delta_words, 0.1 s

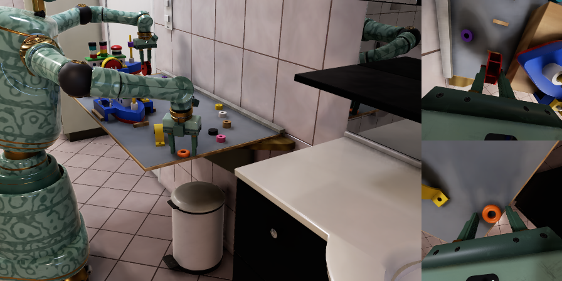R -77 542 1144, 3 99 13, 98 0 -20, 59. L -326 463 2032, 0 100 1, -85 0 -53, 27. Base. Camera 1331, 1 40 91, 100 -2 0

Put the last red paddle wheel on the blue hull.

R right 0 L right 2 up 51 near 10 close 3 B500500500
